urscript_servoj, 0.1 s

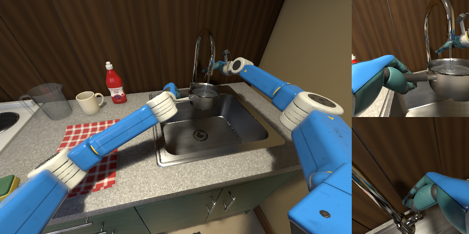R joints 67 56 -54 49 -77 27 -129, 848 -337 139, 49 74 -46, 82 -57 -6, 0, tips 17 37 123, 18 47 123, 4 51 122. L joints 60 18 -50 100 6 -73 92, 634 -143 118, 41 -53 -74, -91 -17 -38, 0, tips 14 -39 123, 21 -46 124, 5 -46 122. Torso joints 570. Base. Head -12 41. Camera 137 -18 456, 74 -16 -66, -21 -98 0
servoj([1.1632, 0.9824, -0.9468, 0.8629, -1.3477, 0.4778, -2.2554]) # right
rq_move(255) # right
set_thumb([0.017, 0.037, 0.123]) # right
set_index([0.018, 0.047, 0.123]) # right
set_middle([0.004, 0.051, 0.122]) # right
servoj([1.0437, 0.3064, -0.8646, 1.7529, 0.1009, -1.2714, 1.6121]) # left
rq_move(255) # left
set_thumb([0.014, -0.039, 0.123]) # left
set_index([0.021, -0.046, 0.124]) # left
set_middle([0.005, -0.046, 0.122]) # left
set_torso([0.570])
set_base([0.000, 0.000, 0.0000])
set_head([-0.2088, 0.7156])

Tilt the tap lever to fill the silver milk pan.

servoj([1.2171, 0.9104, -0.9329, 0.7072, -1.3176, 0.5590, -2.3301]) # right
set_thumb([0.026, 0.060, 0.113]) # right
set_index([0.020, 0.036, 0.118]) # right
set_middle([0.004, 0.046, 0.120]) # right
servoj([1.0331, 0.3059, -0.8586, 1.7597, 0.0900, -1.2570, 1.6295]) # left
set_thumb([0.024, -0.061, 0.114]) # left
set_index([0.018, -0.027, 0.113]) # left
set_middle([0.005, -0.043, 0.121]) # left
set_head([-0.2068, 0.7167])
